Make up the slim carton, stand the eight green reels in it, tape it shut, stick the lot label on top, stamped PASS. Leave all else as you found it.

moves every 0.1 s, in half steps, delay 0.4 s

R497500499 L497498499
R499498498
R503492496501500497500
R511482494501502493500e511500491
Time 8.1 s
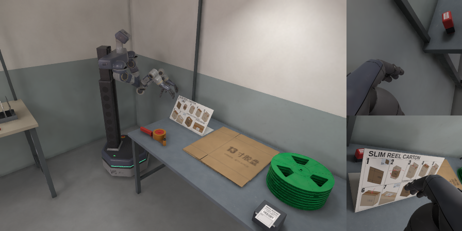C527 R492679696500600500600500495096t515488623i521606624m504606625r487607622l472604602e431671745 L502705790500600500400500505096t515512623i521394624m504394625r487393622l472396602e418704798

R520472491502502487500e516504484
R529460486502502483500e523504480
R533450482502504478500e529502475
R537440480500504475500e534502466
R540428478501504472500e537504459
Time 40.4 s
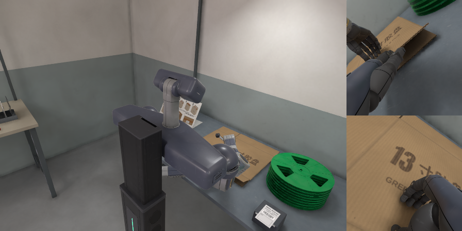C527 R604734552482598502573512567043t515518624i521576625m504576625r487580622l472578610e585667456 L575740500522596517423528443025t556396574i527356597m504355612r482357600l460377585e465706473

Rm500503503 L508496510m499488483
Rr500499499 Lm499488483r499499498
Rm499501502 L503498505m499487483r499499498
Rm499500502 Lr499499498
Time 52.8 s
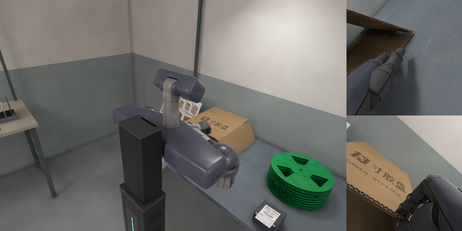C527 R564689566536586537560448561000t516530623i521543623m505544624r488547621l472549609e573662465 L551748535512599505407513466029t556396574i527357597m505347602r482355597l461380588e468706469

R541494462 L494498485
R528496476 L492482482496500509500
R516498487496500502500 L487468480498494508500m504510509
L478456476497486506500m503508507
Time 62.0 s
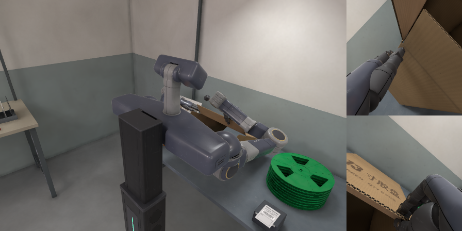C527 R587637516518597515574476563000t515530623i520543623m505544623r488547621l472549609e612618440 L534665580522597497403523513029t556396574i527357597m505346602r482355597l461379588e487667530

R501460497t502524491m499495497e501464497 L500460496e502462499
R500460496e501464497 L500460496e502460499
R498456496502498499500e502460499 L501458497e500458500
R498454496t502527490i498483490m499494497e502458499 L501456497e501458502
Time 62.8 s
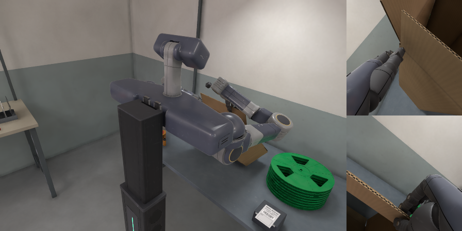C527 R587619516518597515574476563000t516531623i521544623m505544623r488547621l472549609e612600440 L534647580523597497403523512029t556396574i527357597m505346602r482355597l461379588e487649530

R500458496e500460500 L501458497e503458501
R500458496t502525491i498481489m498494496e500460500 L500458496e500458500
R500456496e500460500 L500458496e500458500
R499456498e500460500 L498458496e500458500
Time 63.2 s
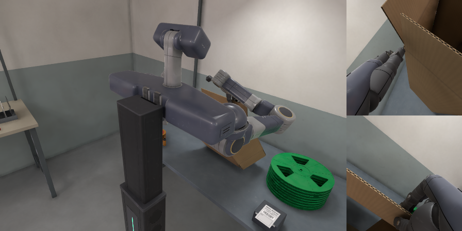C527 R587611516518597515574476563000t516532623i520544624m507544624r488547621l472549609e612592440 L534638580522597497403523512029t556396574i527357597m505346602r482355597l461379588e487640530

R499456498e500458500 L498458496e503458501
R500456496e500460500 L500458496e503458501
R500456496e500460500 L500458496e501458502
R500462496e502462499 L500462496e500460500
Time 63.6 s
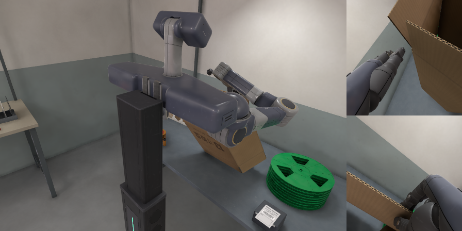C527 R587601516518597515574476563000t516532623i520544624m507544624r488547621l472549609e612583440 L534629580523597497403523513029t556396574i527357597m505346602r482355597l461379588e487631530

R500470496e501468497 L500470496e500464496
R500480496e501480497 L501482497e501476497
R500490496 L501490497
Rt504525490m498492495
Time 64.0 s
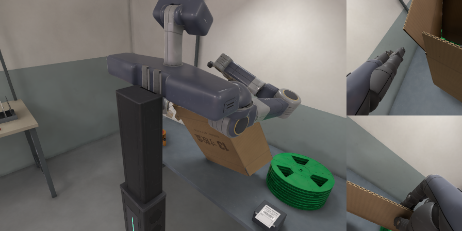C527 R587593516518597515574476563000t516532624i520544623m507545624r488547621l472549609e612574440 L534620580522597497403523513029t556396574i527357597m505346602r482355597l461379588e487622530

hold
hold
hold
hold
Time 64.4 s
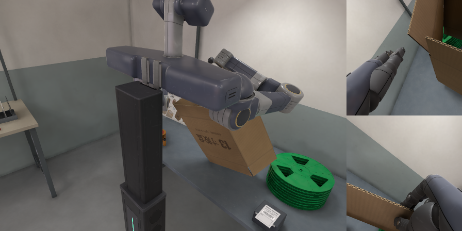C527 R587590516518597515574476563000t516532624i520544623m507545624r488547621l472549609e612572440 L534617580522597497403523512029t556396574i527357597m505346602r482355597l461379588e487620529

B499504501
B498513504
B497525508
B496535511
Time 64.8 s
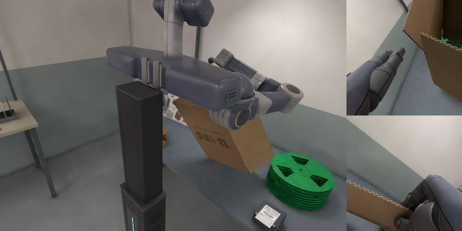C527 R587590516518597515574476563000t516532623i520544623m505545624r488547621l472549609e612571440 L534617580522597497403523513029t556396574i527357597m505346602r482355597l461379588e487620530

B495544513
B494550515
B494554517
B493556518
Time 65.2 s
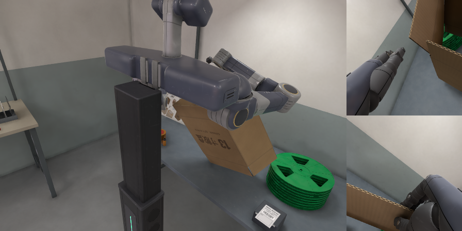C527 R584590519518597516573476564000t516532623i520544623m505545624r488547621l472549609e608571445 L529617582522598498403522512029t556396574i527357597m505346602r482355597l461379588e481620533

B493555517
L501498493 B493552516
B494548515
B495542513
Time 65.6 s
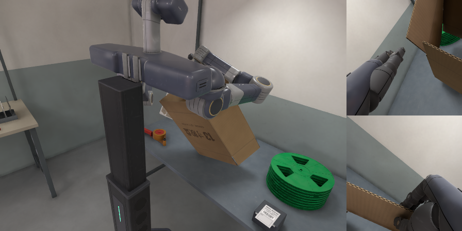C527 R561590538518597516570476568000t516532623i520544623m505544624r488547621l472549609e590571463 L504617599523597498403523507029t556396574i527357597m505346602r482355597l461379588e460620545

B496533510
B498523507
B499512504
hold
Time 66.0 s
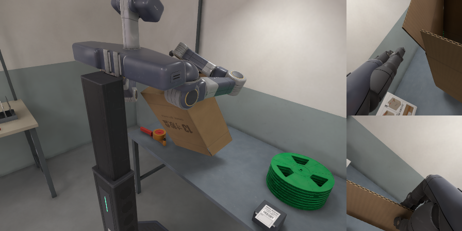C527 R534590557517597517566476571000t516532623i520544623m505545624r488547621l472549609e566572486 L473617615523597499403523501029t556396574i527357597m505346602r482355597l461379588e431620560

hold
hold
hold
R489496501
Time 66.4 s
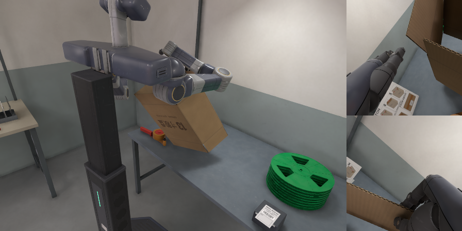C527 R524590564516597517565476572000t516532623i520544623m505545624r488547621l472549609e560572491 L463618620523597499403523500029t556396574i527357597m505346602r482355597l461379588e424620563

hold
hold
hold
hold
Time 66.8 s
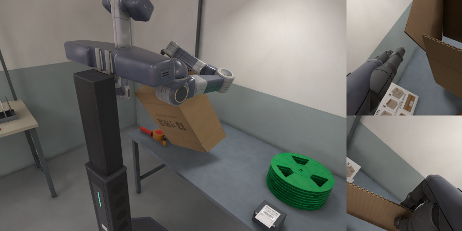C527 R526590563516597518565476572000t516532623i520544623m505545624r488547621l472549609e560571491 L464617619523597500403523500029t556396574i527357597m505346602r482355597l461379588e424620563

R501492502 L502498495
R497488511501498502500
R495486516
R496486518502498499500
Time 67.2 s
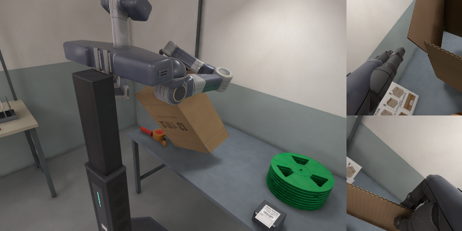C527 R525590563516597518565476572000t516532623i520544623m505545624r488547621l472549609e560571491 L463617620523597500403523500029t556396574i527357597m505346602r482355597l461379588e424620563

R497490511
R501498502
R506508494501500502500
R513516491
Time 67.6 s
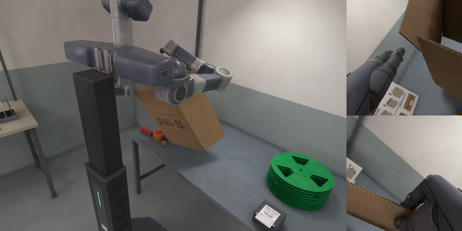C527 R525588566516597518564476573000t516532623i520544623m505545624r488547621l472549609e558570493 L464617620523597500403523500029t556396574i527357597m505346602r482355597l461379588e424620563

R532520487499500503500
R552520483497500504500
R570518478496500505500e538516445
R577518474494502506500
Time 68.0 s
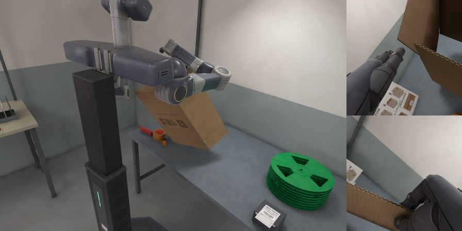C527 R525589568516597518564476573000t516532623i520544623m505545624r488547621l472549609e559572492 L464617620523597500403523500029t556396574i527357597m505346602r482355597l461379588e424620563

R580516472494502506500
R580518474496502505500
R578522475496502505500e524520444
R576528476496500505500e518520446
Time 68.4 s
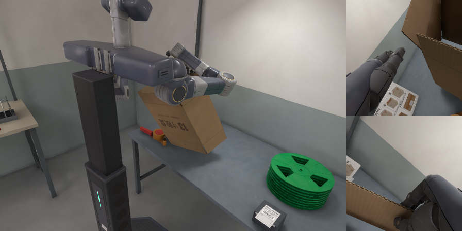C527 R537594564513598515565480574000t516532623i520544623m505545624r488547621l472549609e566576481 L464617620523597500403523500029t556396574i527357597m505346602r482355597l461379588e424620563

R577532478496502505500e515520448
R575534479494502506500
R574534480493502504500
R573532483493502504500
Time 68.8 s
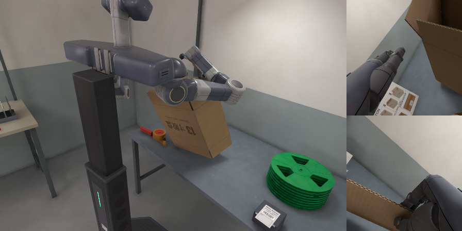C527 R555599559509599511566486574000t516532623i520544623m505545624r488547621l472549609e571581469 L464618620523597500403523500029t556396574i527357597m505346602r482355597l461379588e424620563

R570528498494502506500
R567522518492502507500e498496513
R564518538489502509500e494480540
R560518551489502509500t503525491i497481489m500491494r501497498e488474561
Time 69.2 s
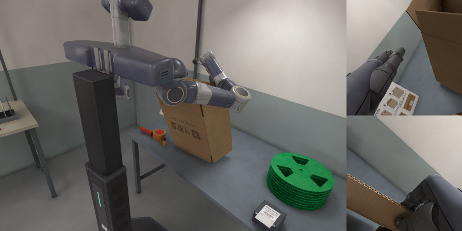C527 R572607555505600506567492573000t516532623i520544623m505545624r488547621l472549609e573585460 L464617619523597500403523500029t556396574i527357597m505346602r482355597l461379588e424620563

R557520558490504510500e479476573
R556522556490504510500e471474580
R547522547490502508500r500499500
R537520539491502505500t502519494i498486492m500493496
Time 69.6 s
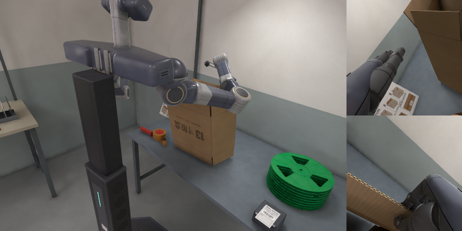C527 R585611559500600501568500573000t516532623i520544623m505545624r488548622l472549609e573583463 L464617619523597500403523500029t556396574i527357597m505346602r482355597l461379588e424620563

R526514527493502504500t501507499i499495498m500498499r500499500
R516510516496502502500t500499500i500501500m500501500r500500499l500501500
R508506507t500498500i500502501m499502500r500503500l500502500
Rt500497500i500503501m500503500r500503499l500504500
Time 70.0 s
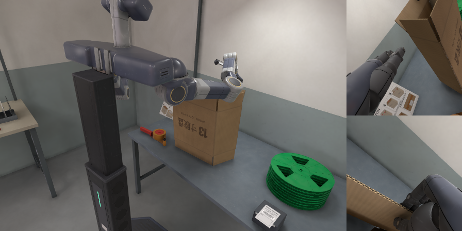C527 R597615571491599493569511571000t516531624i521543623m505545624r488547621l472549609e567577479 L464618620523597500403523500029t556396574i527357597m505346602r482355597l461379588e424620563

Rt500497500m500505500r500505500l499505500
R498498496500500500500t500490500i501521501m499515501r500515501l499517500
R498494496t500484500i501537499m499525501r500526501l500525500
R496488497t500488500i501531499r500521501
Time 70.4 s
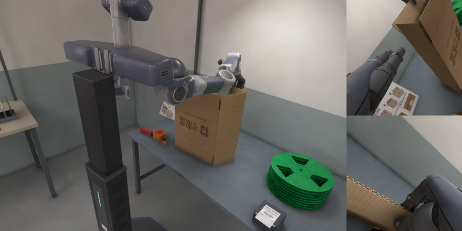C527 R602617576488599489570516570002t516528624i521544624m505547624r488549621l473550609e561574489 L464618620523597500403523500029t556396574i527357597m505346602r482355597l461379588e424620563

R500472500t500496500i500516499
R503456501t500503500i499501501m500507500r500504500
R505448497504498498500m500503500
R507444492505494497500
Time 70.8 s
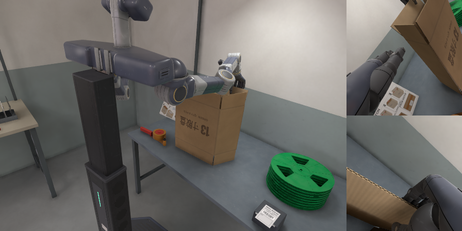C527 R602617576488599489569516570037t516516624i521570625m505566626r488568622l472571610e561573489 L464617620523597500403523500029t556396574i527357597m505346602r482355597l461379588e424620563

R512446480511486494500
R513452470517480489500t499501500
R517458461520478487500e545518432
R516456459521476488500e537514427
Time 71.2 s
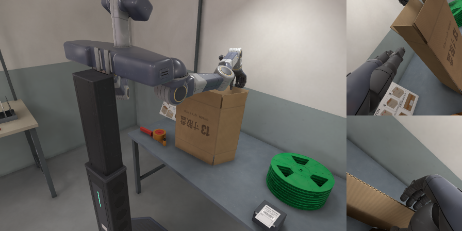C527 R603608576490599490569514571044t516517624i521577625m504576625r488576622l472578609e561568490 L464617620523597500403523500029t556396574i527357597m505346602r482355597l461379588e424620563

R516458459521474488500
R515458462523474487500
R515460465521474488500
R516464466519476489500
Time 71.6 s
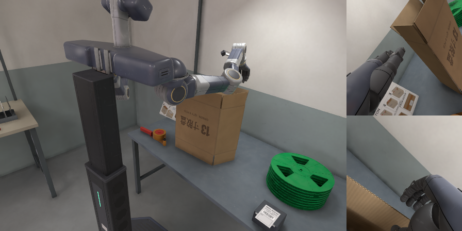C527 R607597571499600502558499582043t515518624i521576625m504576625r488576622l472578609e570571475 L464617620523597500403523500029t556396574i527357597m505346602r482355597l461379588e424620563

R512472475516484491500 L499498498
R506482483509490495500
R501490490
R500496496502498499500
